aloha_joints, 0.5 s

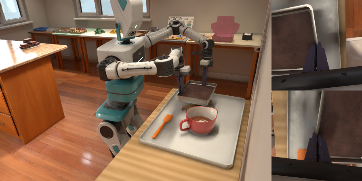R joints 98 3 -93 97 -90 88 12, 394 57 123, 13 -2 -99, 98 -15 13, 3. L joints 114 38 -121 87 -64 72 -149, 517 208 124, -2 -12 -99, 15 98 -12, 3. Torso joints 372. Base. Camera 596 -1194 762, -34 83 -44, 94 35 -7
[1.983, 0.661, -2.119, 1.514, -1.116, 1.252, -2.607, 0.02, 1.704, 0.058, -1.629, 1.697, -1.576, 1.529, 0.217, 0.02, 0.372, 0.000, 0.000, 0.000]

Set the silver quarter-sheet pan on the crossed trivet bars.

[1.855, 0.673, -2.097, 1.514, -1.204, 1.174, -2.594, 0.00, 1.619, 0.050, -1.714, 1.695, -1.674, 1.450, 0.231, 0.00, 0.373, 0.000, 0.000, 0.000]
